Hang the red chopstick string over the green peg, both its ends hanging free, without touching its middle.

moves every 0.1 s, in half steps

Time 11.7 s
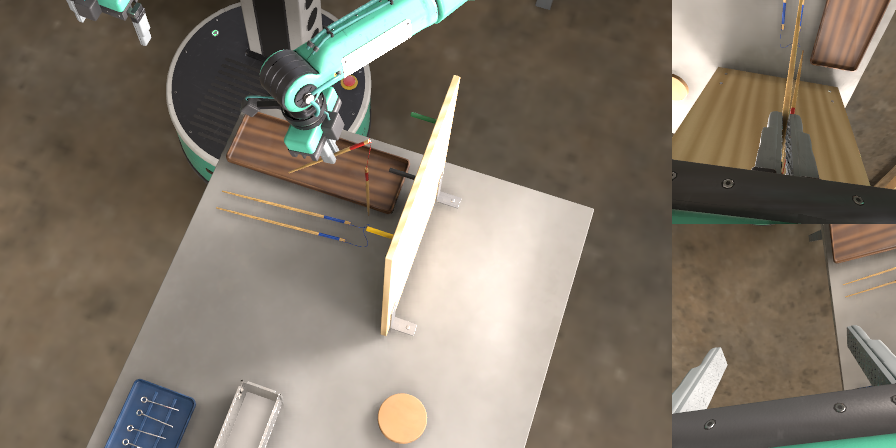C567 R397836481500600500591500459110e330796544 L487855429524597491536500593005e546810493

hold
hold
hold
hold
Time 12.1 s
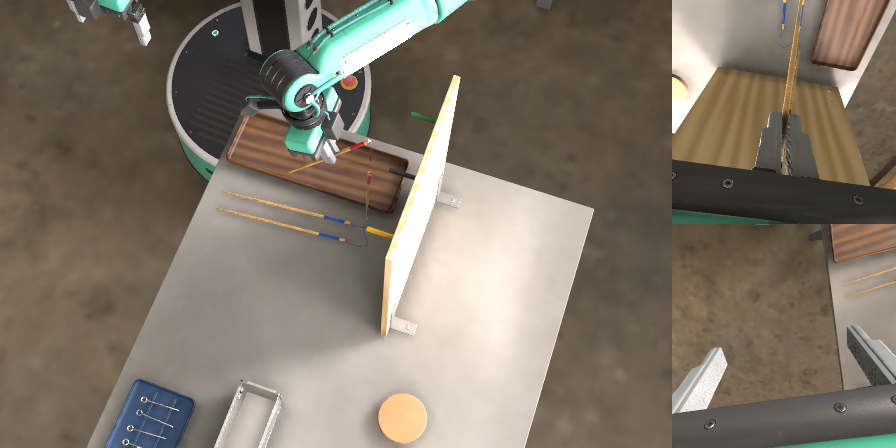C567 R397836481500600500591500459110e330796544 L487855429524597491536500593005e546810493

hold
hold
hold
hold
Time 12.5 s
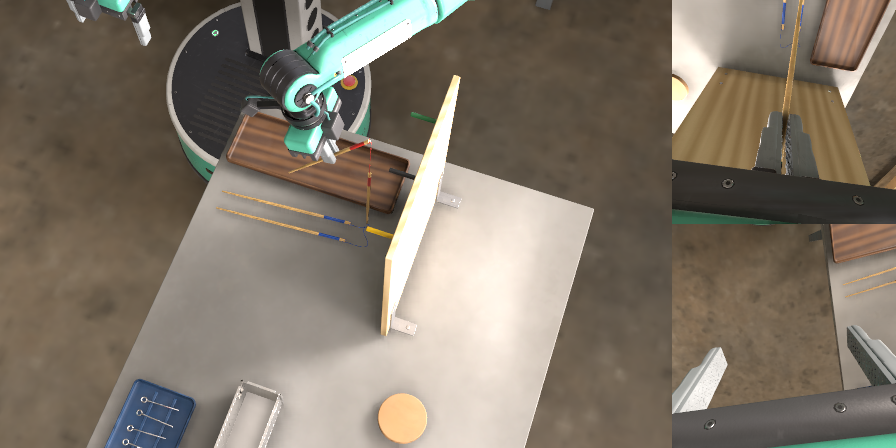C567 R397836481500600500591500459110e330796544 L487855429524597491536500593005e546810493

L504498509
L510498520500498500500
L520500531
L532500537
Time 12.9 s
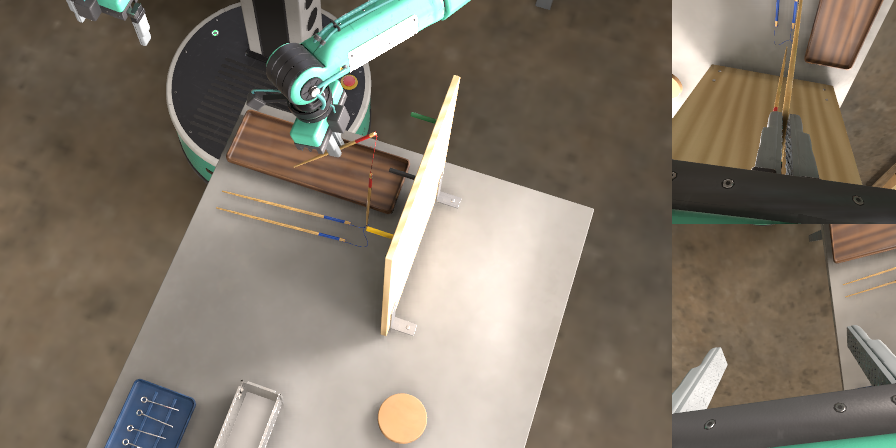C567 R397836481500600500591500459110e330796544 L490856433524597491535500594005e549811495

L545500534e538512531
L553502527e538506537
L557502521e535502540
L558500518e531498542
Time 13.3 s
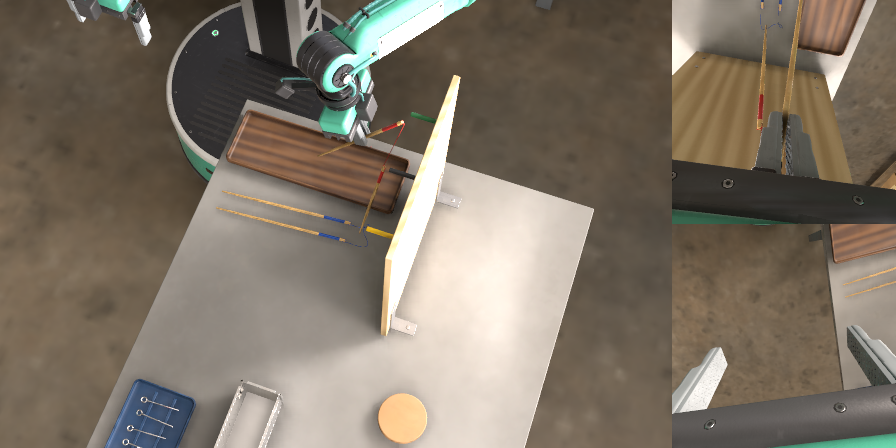C567 R397836481500600500591500459110e330796544 L502856438524597491535500594005e558814503

L555500526500500500500e531496546
L549500537e532496550
L539502551e528494551
L528504560e525490553
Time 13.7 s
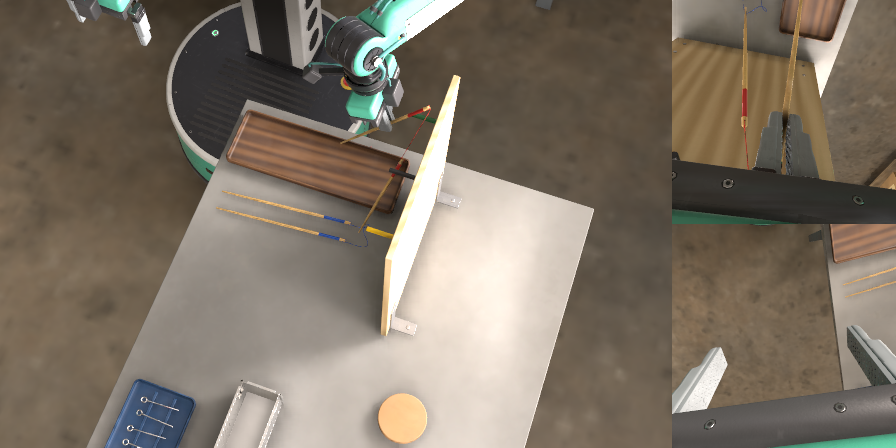C567 R397836481500600500591500459110e330796544 L512857446524597490535501594005e565814514

L521512560500500496500e518484553
L520524557499500492500e518496542
L522540552496500489500e518504536
L526552546494500483500e509490535
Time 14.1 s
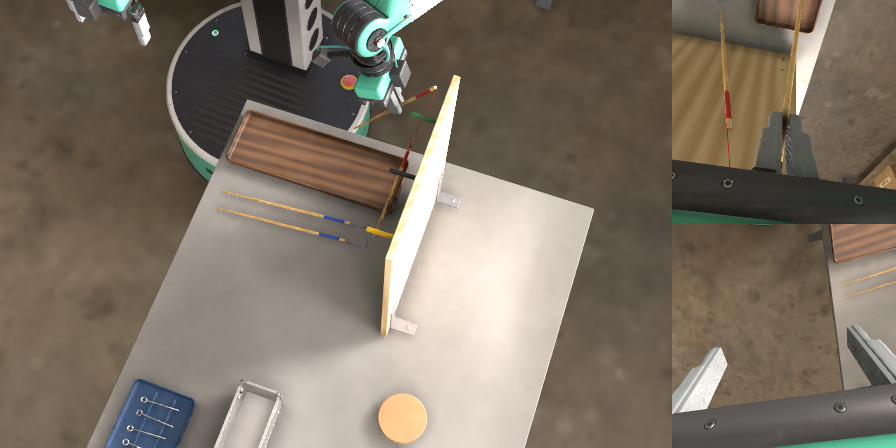C567 R397835481500600500591500459110e330796544 L516863456528595489535501594005e570813524

L529560536493500477500e499480524
L528562523492500473500
L528564511490500474500
L526566501489500472500
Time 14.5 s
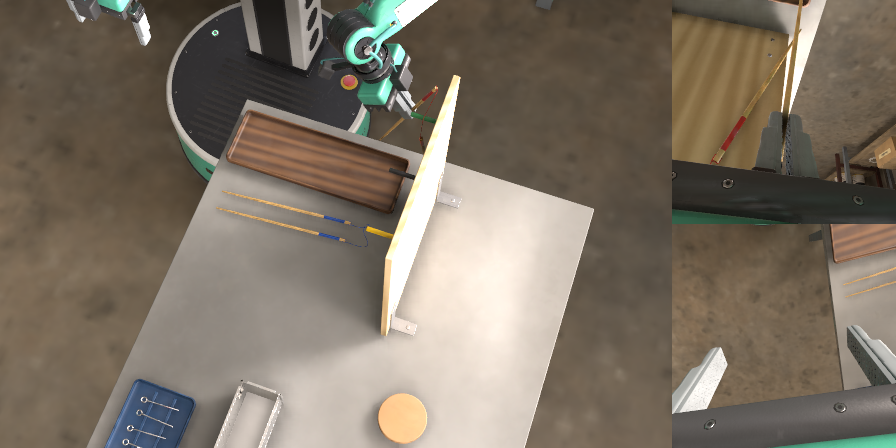C567 R397836481500600500591500459110e330796544 L523878460547586482535500594005e569811527

L524562491489500472500
L519558482490500474500
L515552473489500476500
L513544467489500476500
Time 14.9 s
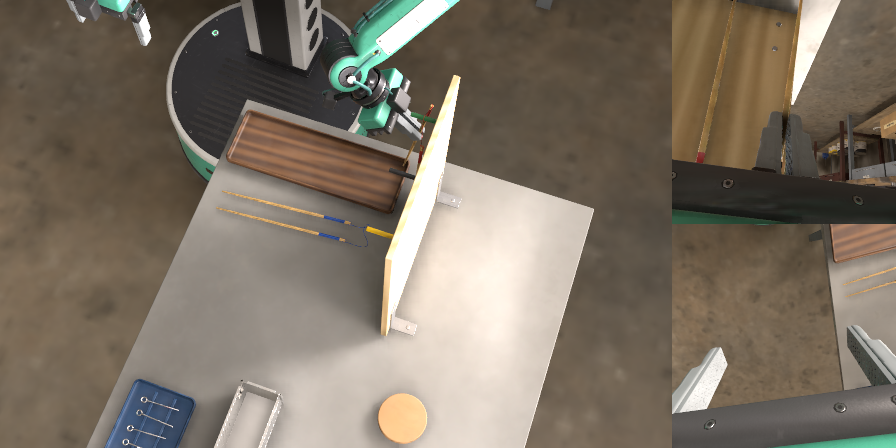C567 R397836481500600500591500459110e330796544 L527891455563574477535500594005e564810516

L509532462492500479500
L505524462494502483500
L502516471493502488500
L499510481495500493500
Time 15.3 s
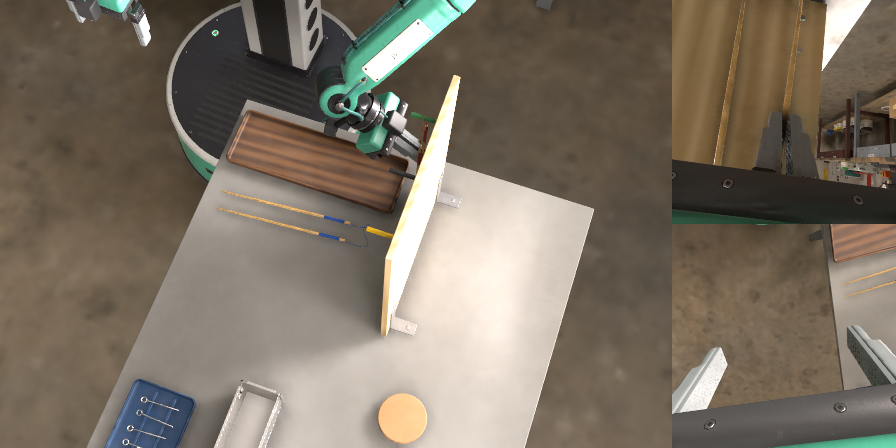C567 R397836481500600500591500459110e330796544 L528896448571565473535500594005e556810505

L499502492499500496500
hold
hold
hold
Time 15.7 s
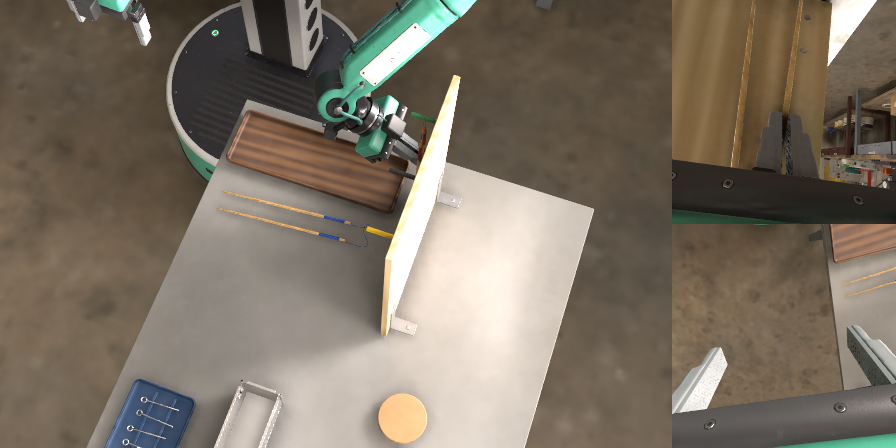C567 R397835481500600500591500459110e330796544 L528897447572564473535500594005e555810503

hold
hold
hold
hold
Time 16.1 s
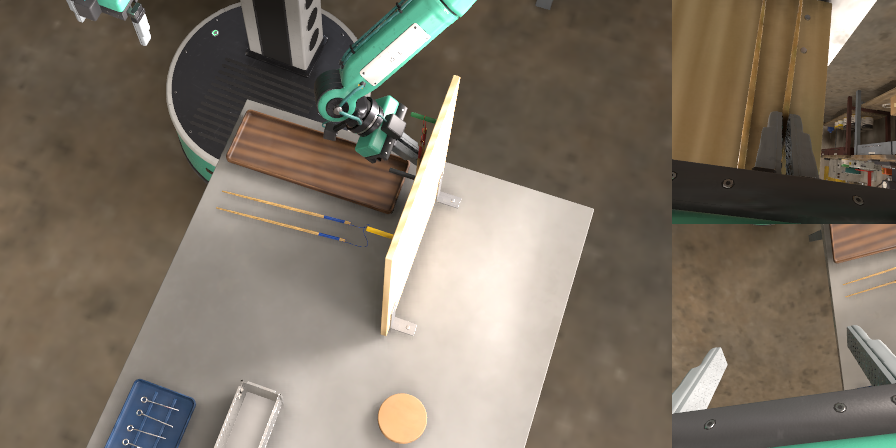C567 R397836481500600500591500459110e330796544 L528897447572564473535500594005e555810503

hold
hold
hold
hold
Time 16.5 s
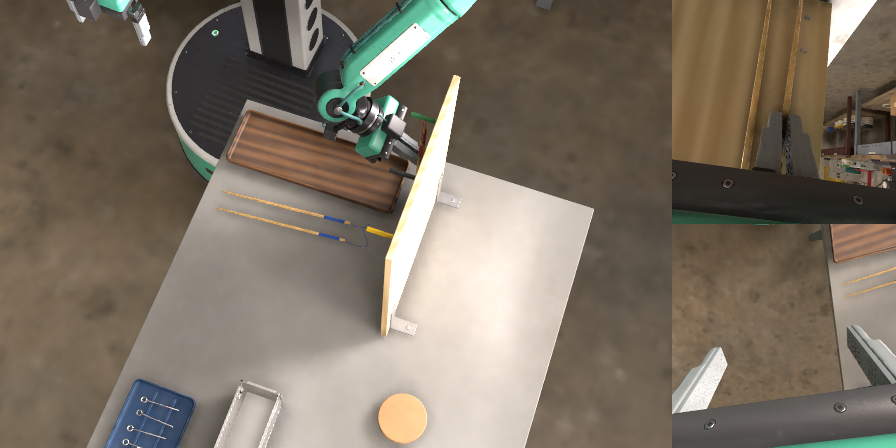C567 R397836481500600500591500459110e330796544 L528897447572564473535500594005e555810503

hold
hold
hold
hold
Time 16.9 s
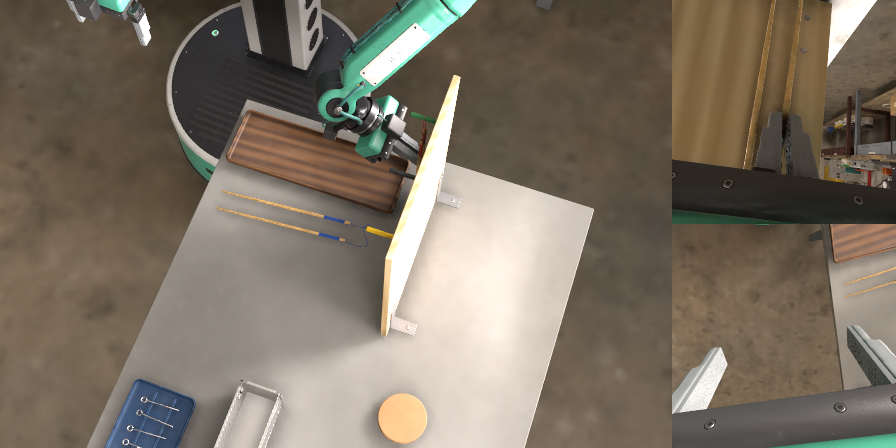C567 R397836481500600500591500459110e330796544 L528897447572564473535500594005e555810503

hold
hold
hold
L499498503500500500511
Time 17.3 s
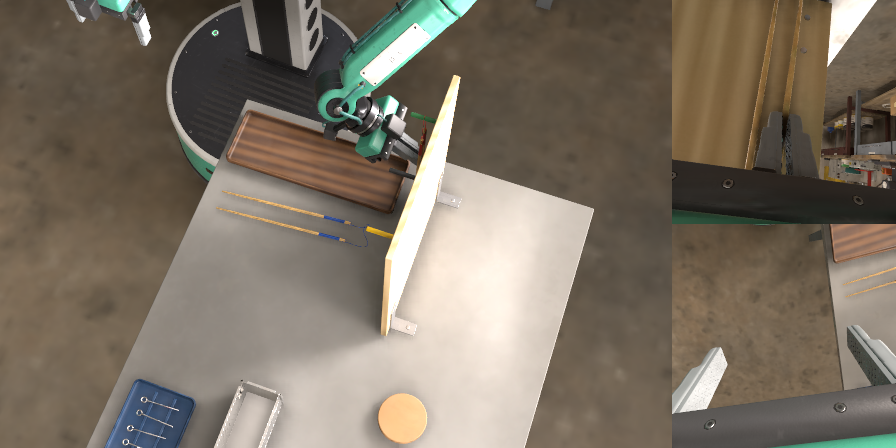C567 R397836481500600500591500459110e330796544 L528897447572564473535500594005e555810503

hold
hold
L499496503
L497496503
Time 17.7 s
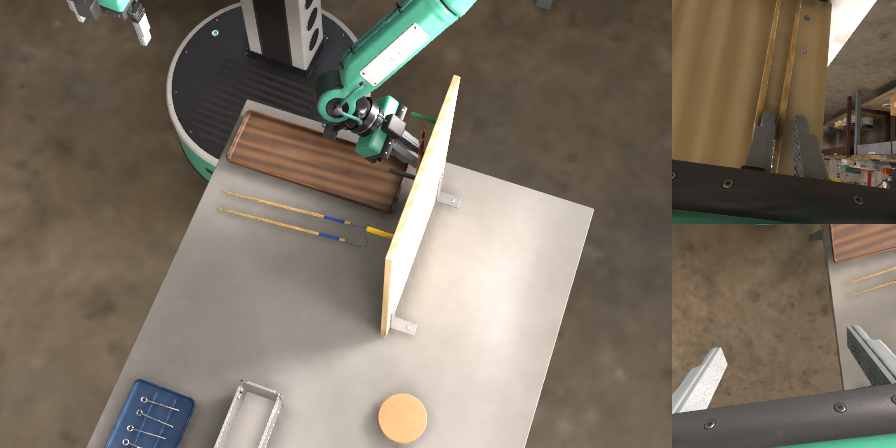C567 R397836481500600500591500459110e330796544 L528897447572564473535500594016e555810503

L490496506
L480494510
L463490516
L448484522498500501540e461478477
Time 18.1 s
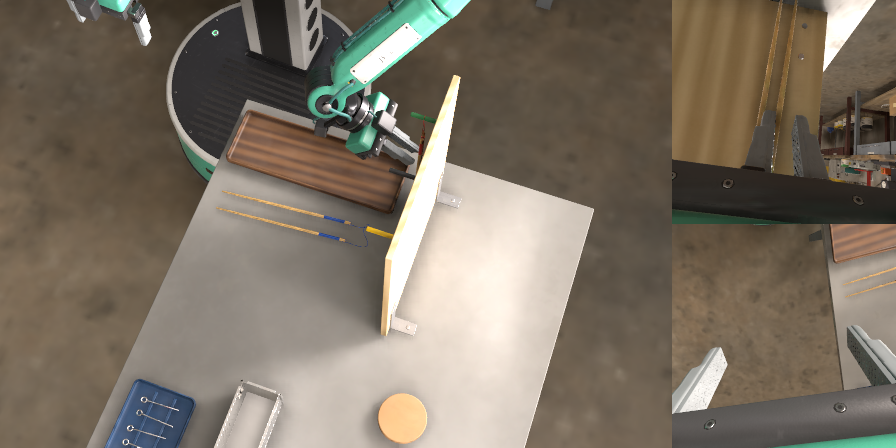C567 R397836481500600500591500459110e330796544 L522896449572565473535500594016e552809501

L434474528498500501540
L422462532500500500540
L419452534500500500540
L422448532500500500540
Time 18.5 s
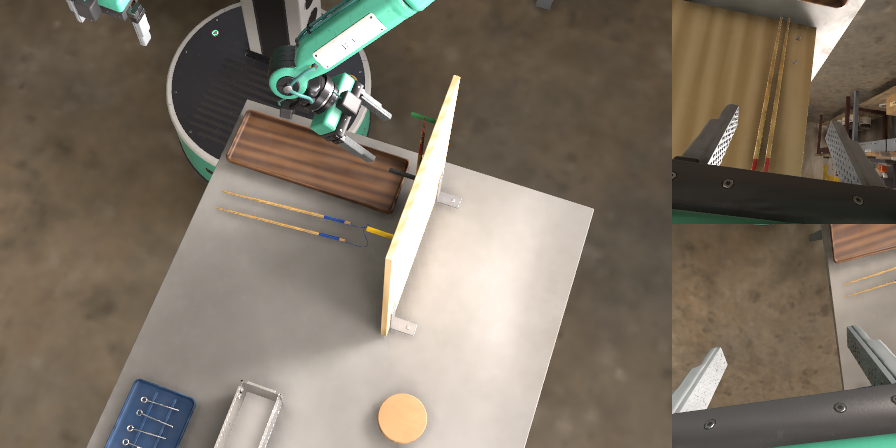C567 R397836481500600500591500459110e330796544 L506888455571564473535501594091e541801496

L435450527500500500530
L450456521
L465466516
L478476511
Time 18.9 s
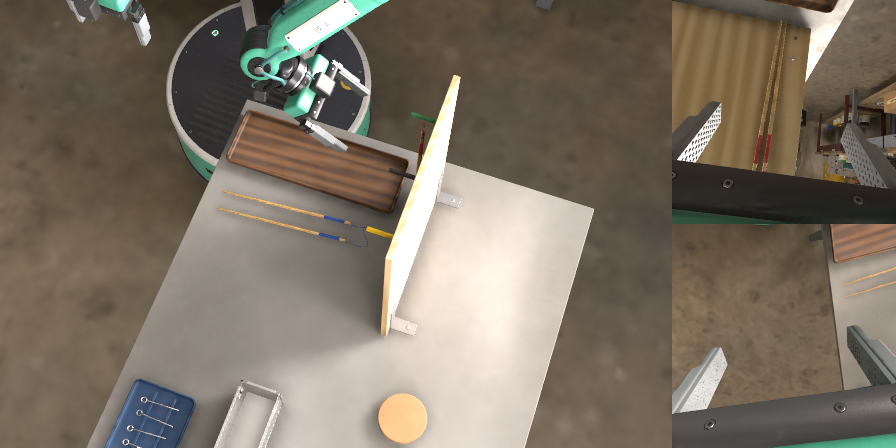C567 R397836481500600500591500459110e330796544 L496880459571564473536500593110e533794496

L490486506
hold
L499498503
hold
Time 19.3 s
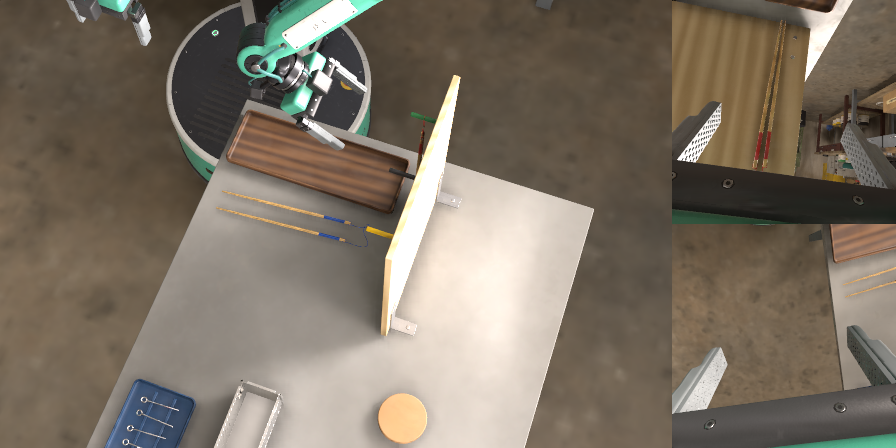C567 R397836481500600500591500459110e330796544 L495879459571565473535500594110e532793497

hold
hold
hold
hold
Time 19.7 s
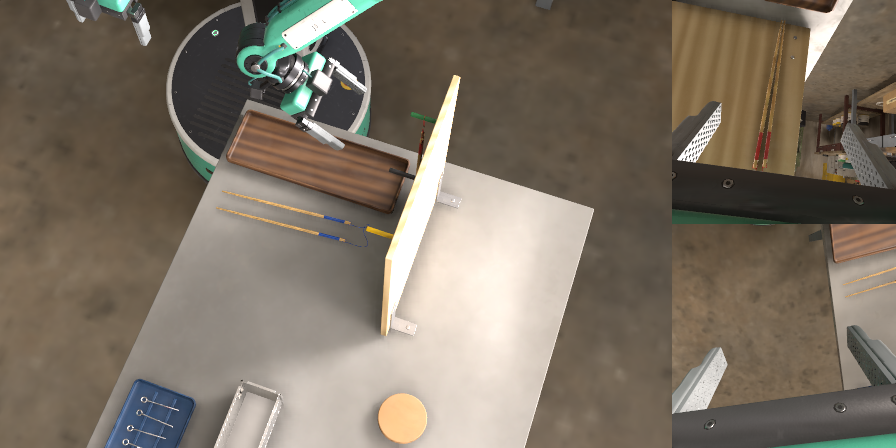C567 R397836481500600500591500459110e330796544 L495879459571565473535500594110e532793497

hold
hold
hold
hold
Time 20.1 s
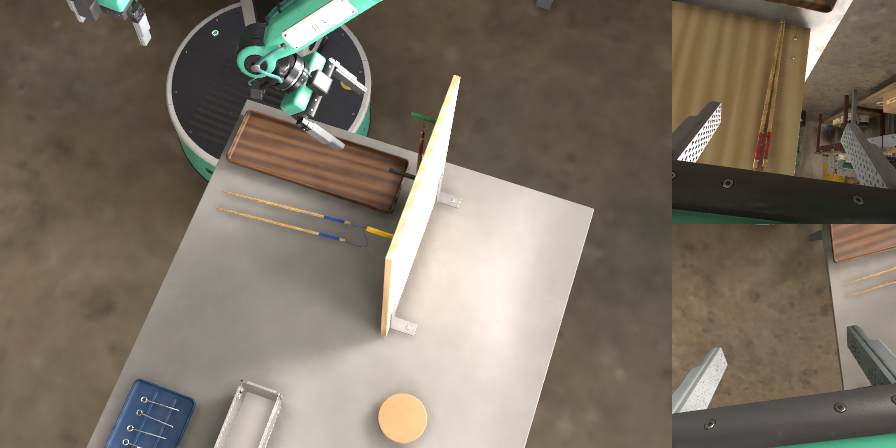C567 R397836481500600500591500459110e330796544 L495879459571565473535500594110e532793497

hold
hold
hold
hold
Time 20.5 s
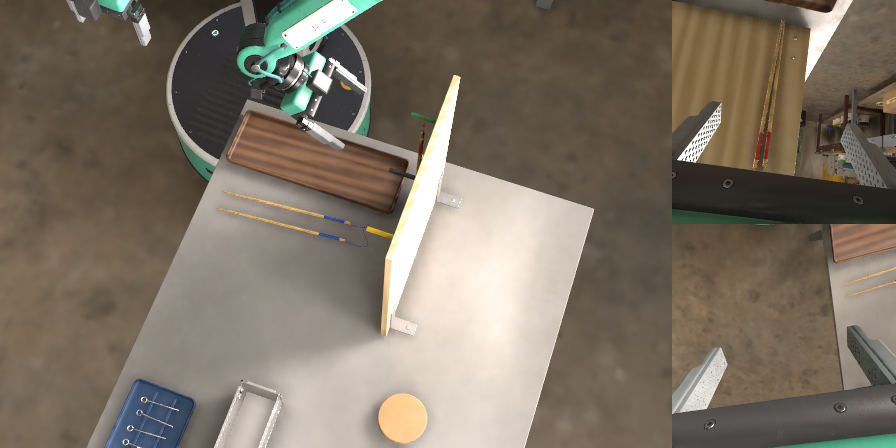C567 R397836481500600500591500459110e330796544 L495879459571565473535500594110e532793497

hold
hold
hold
hold
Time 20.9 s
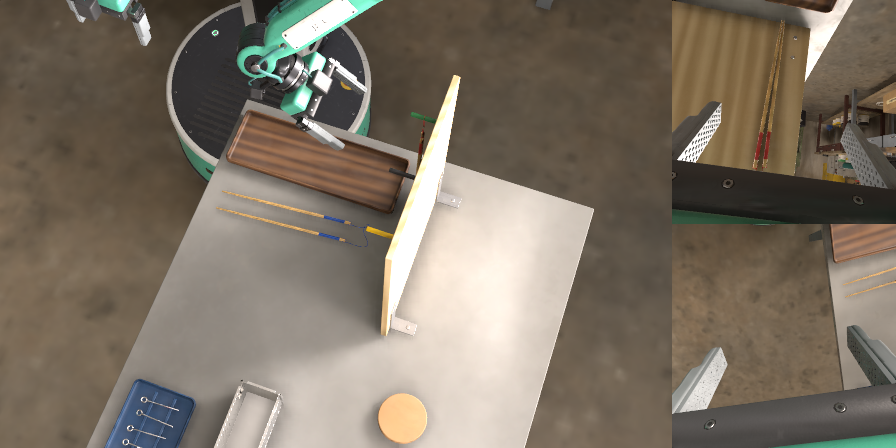C567 R397836481500600500591500459110e330796544 L495879459571565473535500594110e532793497

done
